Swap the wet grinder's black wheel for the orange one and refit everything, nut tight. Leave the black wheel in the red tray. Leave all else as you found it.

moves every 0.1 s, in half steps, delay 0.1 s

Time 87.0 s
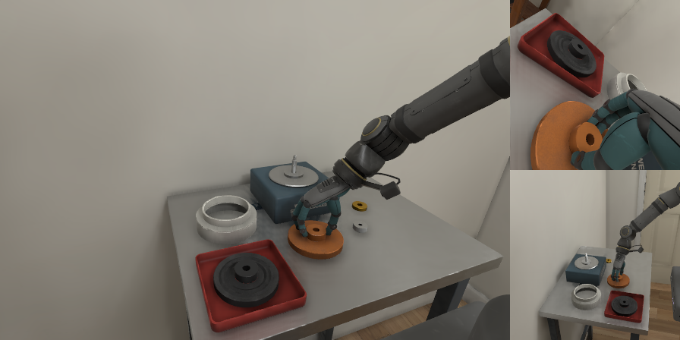C523 R532583367500600500400500500033t513515604i518561605m503561605e590488319

R494386530500504500500t501520496i499488497m501491498
R494396528500504500500t501521495i499488497
R494410534500506500500
R492418546500510502500
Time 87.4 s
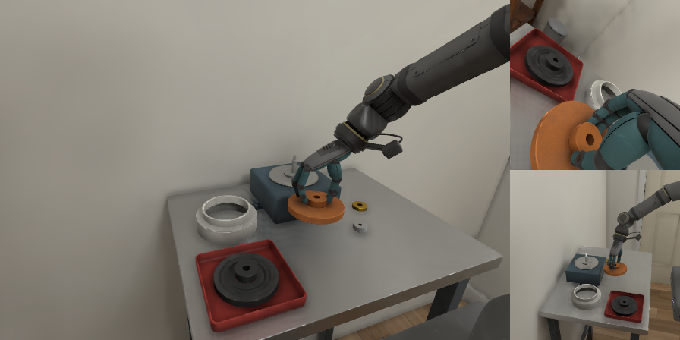C523 R531566372501600500400501503033t513515604i518561605m504561606e587482313

R487420566500512502500
R485420586500514500500
R483428602500518500500
R479442614500520500500
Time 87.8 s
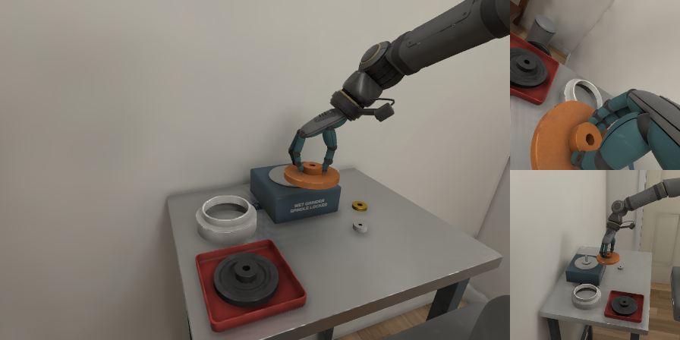C523 R529553382500600500400500509033t513516604i518561605m504561606e583480314

R479462620500522500500
R479482622500522500500
R481502606500518500500
R485516578502514500500
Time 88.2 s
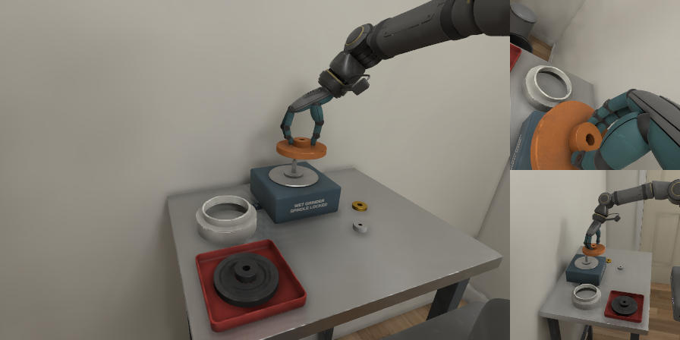C523 R526547401500600499402500521033t513516604i518561605m504561606e578487325

R492520548
R496514524
R500506510502502500500
hold
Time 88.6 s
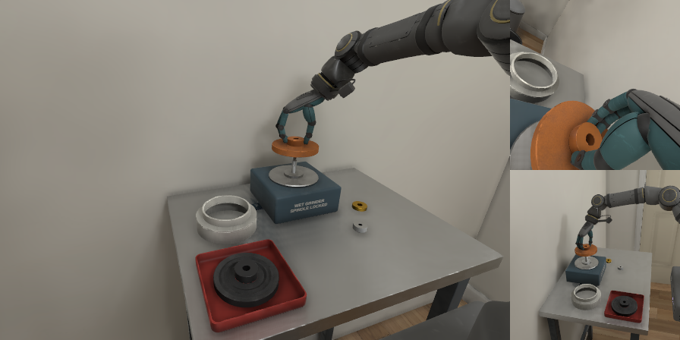C523 R525550410500600499403500525033t513516604i518561605m504561606e574494332

hold
hold
hold
Rm500490496
hold
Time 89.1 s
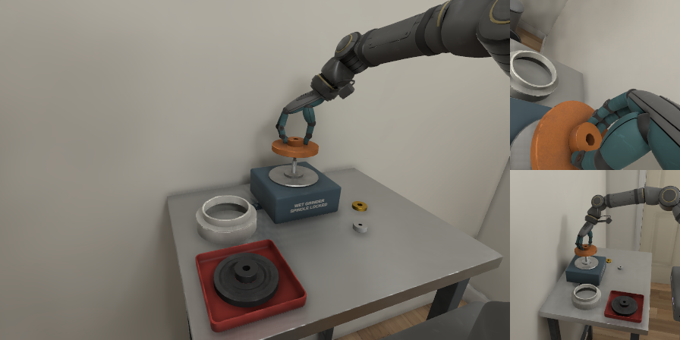C523 R525551410500600500403500525033t513516604i518561605m504561606e574494332

hold
hold
R502504498
R502514498
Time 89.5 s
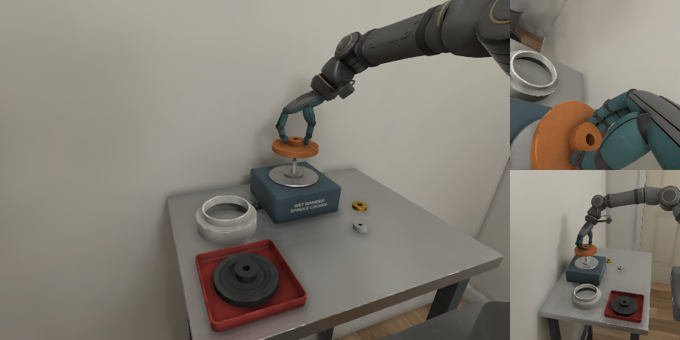C523 R525551410500600500403500525032t513515604i518561605m503560605e574494332

R502526498
R502536500
R502540500
R502542500
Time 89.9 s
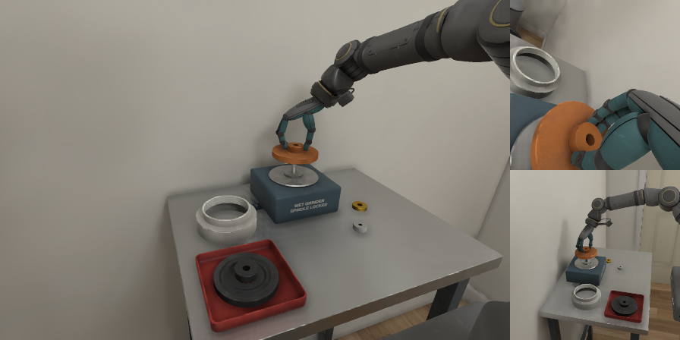C523 R525554410500600500403500525032t513515604i518561605m503560605e575495333

R500542500
R500540500
R500534500
R500526498
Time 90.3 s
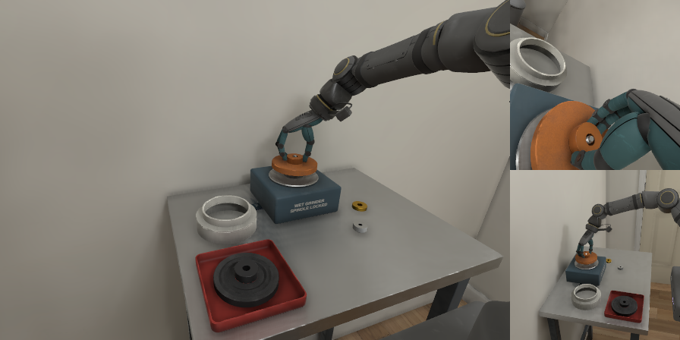C523 R525562410500600500403500525032t513515604i518561605m503560605e576497334

hold
Rt500521495m501491497
hold
hold
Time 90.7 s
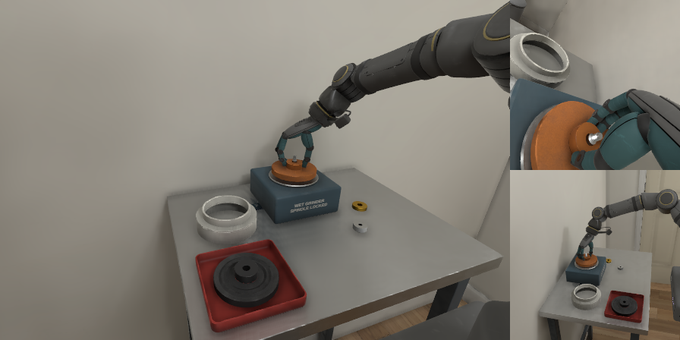C523 R525565410500600500403500525033t513515604i518561605m503560605e576498335

R500500500500502500500t500516497i499491498m501493498
R500498500t500505499i500497499m500497499
R500496500t500499500i500501500m500501500
R502488500t500499500i500501500
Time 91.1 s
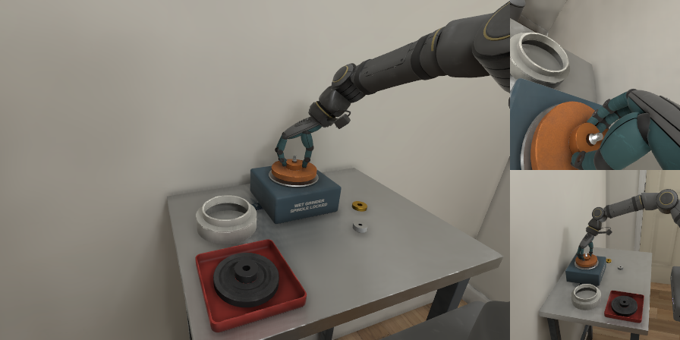C523 R525565410500600500403500526034t512514604i518561605m503561605e576498334

R502460500t500499500i500502500m500502500
R502428500t500498500i500502500m500502500
R504404500t500495500i500506500m500506500
R510398498t500490500i500511500m500511500
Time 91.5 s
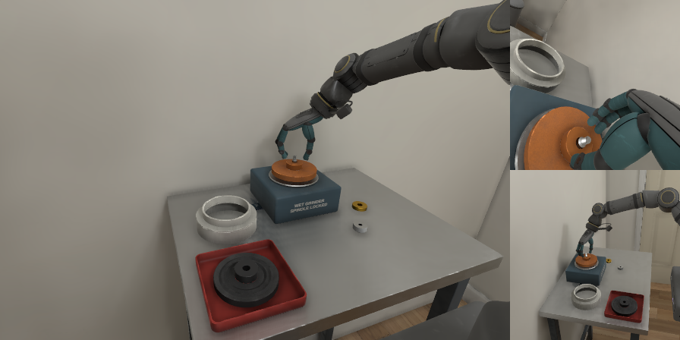C523 R525560410500600500404500526038t512513604i518563605m503563605e576496333

R534416494500502500500t501487500i500515500m500515500
R562444489500506500500t501485500i500516500m500517500
R596470485500512500500
R622488481498514500500
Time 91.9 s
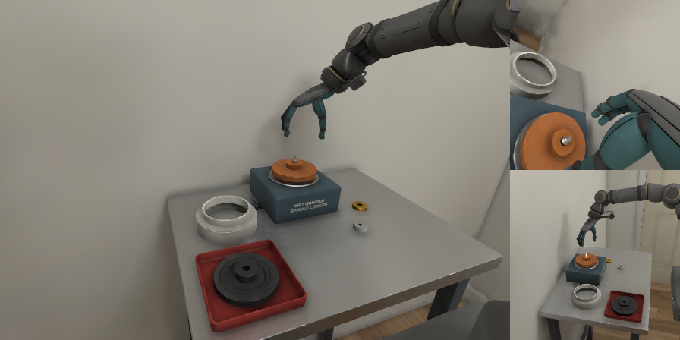C523 R531546409500600500404500528072t513497605i518581606m503581606e576491330

R636504479498516500500
R638520477498516500500
R622540479500514500500
R602560483500512500500
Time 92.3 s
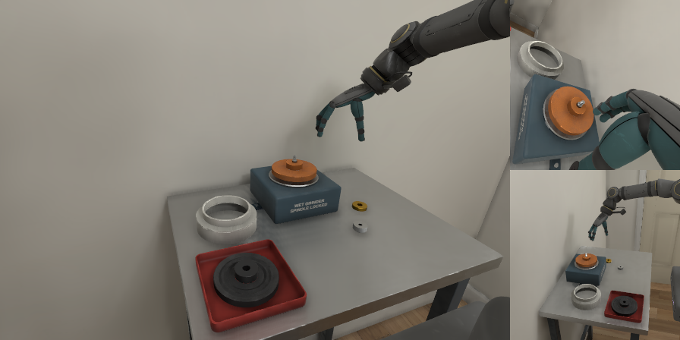C523 R550546406500600500406500535078t513494605i518584605m503585606e584488322

R570580489
R546594492500506500500
R528614496
R522626498
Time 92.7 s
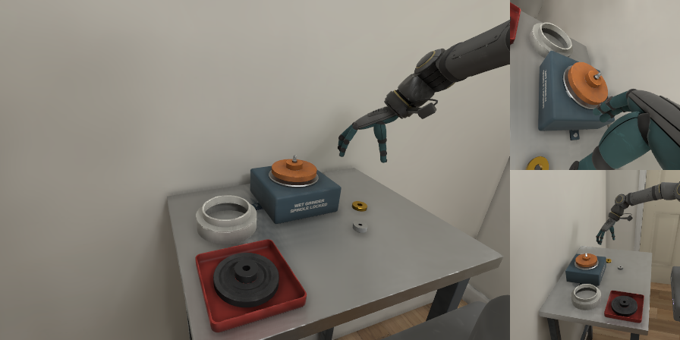C523 R563557403499600500408499540078t513494605i518584605m503585606e591490320

R516620498500502498500
R512602498500502498500
R508568498
hold
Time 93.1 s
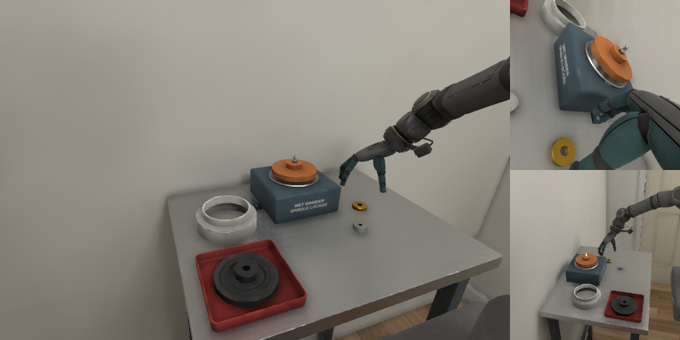C523 R566576403500600500409500542078t513494605i518584605m503585606e595497324

hold
hold
hold
hold
R498512500t500505500i500494500m500495500
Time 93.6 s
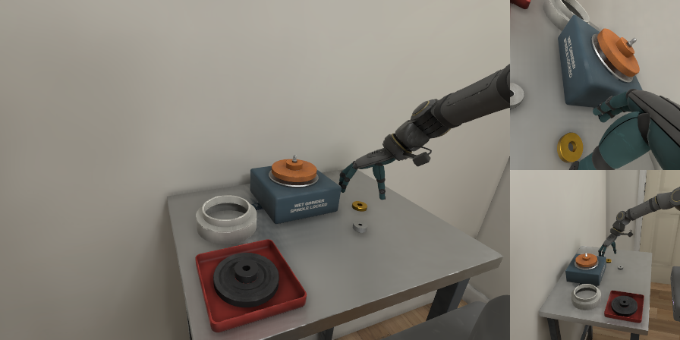C523 R567581402500600500409500542078t513494605i518584605m503585606e596499325

R498526500t500511500i500489500m500490500
R498538500t500511500i500488500m500489500
R498542502t499510500i500489500m500489500
R498536502t499510500i500488500m500488500
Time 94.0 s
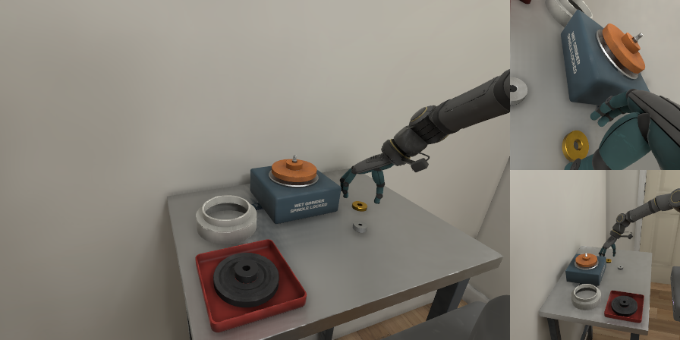C523 R567585402500600500409500542057t513504605i518573605m503575606e596500325

R500528500t500511500i500488500m500488500
R500518500t500510500i500488500m500487500
R500510500t500510500i500488500m500487500
Rt500510500i500494500m500494500
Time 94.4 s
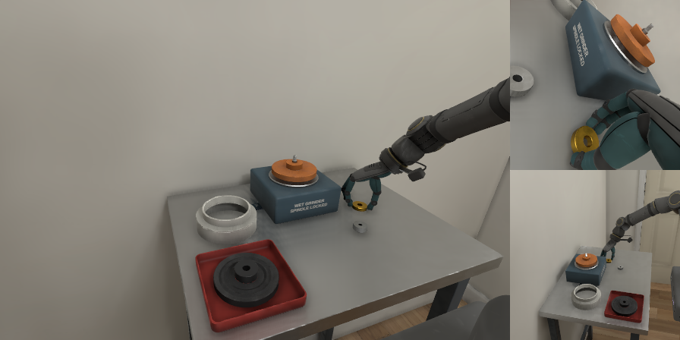C523 R567589403500600500409500542032t513515605i518559606m503560606e597503327

Rt500502499i499498499m500499499
Rt501508498i499496498m500499498
Rt501513497i499492498m501496498
Rt501515497i500491498
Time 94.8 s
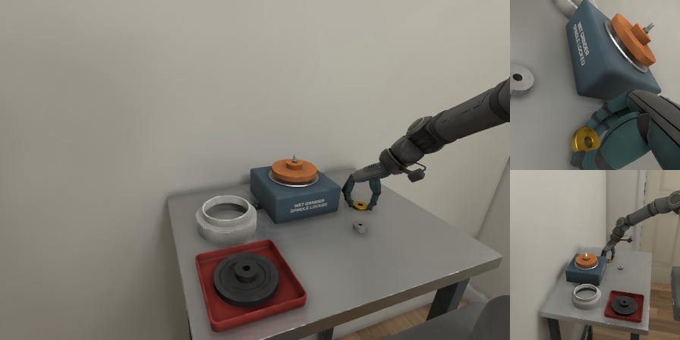C523 R567590403500600500409500542030t513516605i518557605m503559605e597503327

Rt501515497i500489498m500494499
R498486500
R494456500i499490497
R490422502
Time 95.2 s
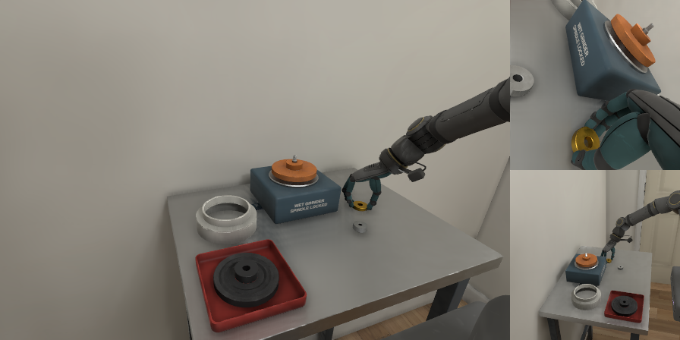C523 R567589403500600500409500542029t513516605i518557606m503558606e597503327

R486392504
R482374504
R480366504500498500500
R472368504e474454476
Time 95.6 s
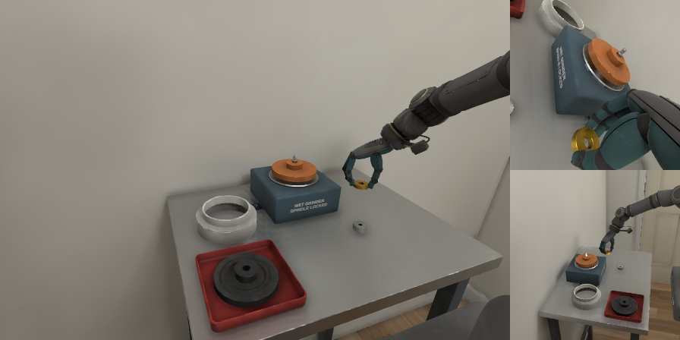C523 R565575403500600500409500542029t513516605i518557605m503558606e594496324

R462378506
R442394508498496500500
R418410513500494500500
R394430517500492500500
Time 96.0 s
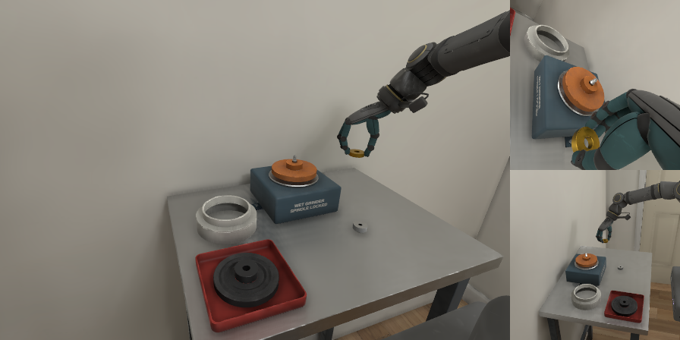C523 R558553404500600500409500540029t513516605i518557605m503558606e589489320

R378452519500492500500
R374472519500492502500
R376486519500494502500
R394502515500494502500
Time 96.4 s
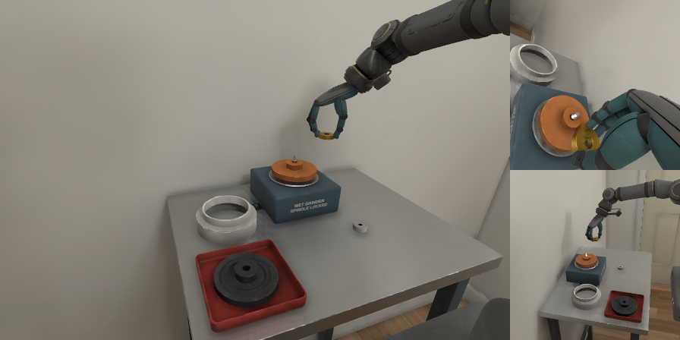C523 R539545407500600500407500536029t513516605i518557605m503558606e581488324

R420520511500496500500
R450538508
R472554506
R486552502
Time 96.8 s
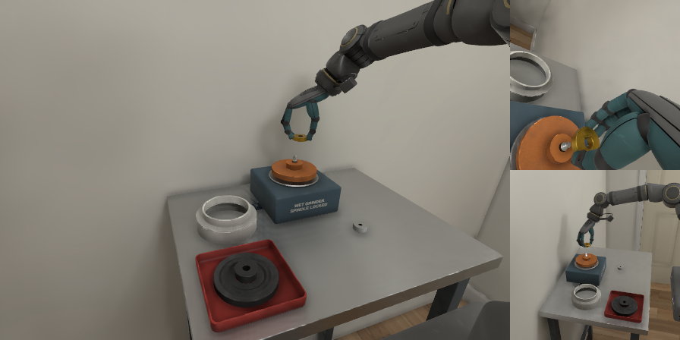C523 R526549409500600499406500534029t513516605i518557605m503558606e575490329

R492536500
hold
hold
hold
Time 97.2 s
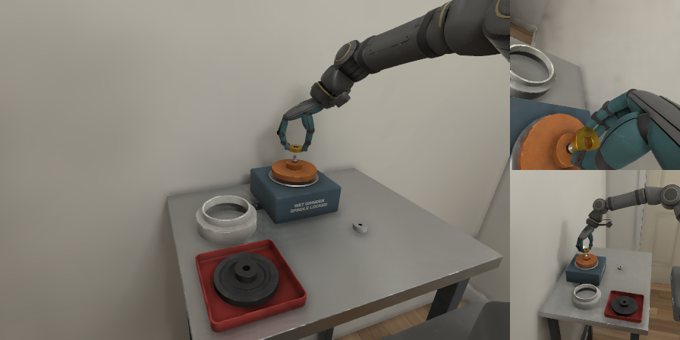C523 R525555409500600499406500534029t513516605i518557605m503558606e575492331

hold
R500508502
R498518502
R498530502
R500536500
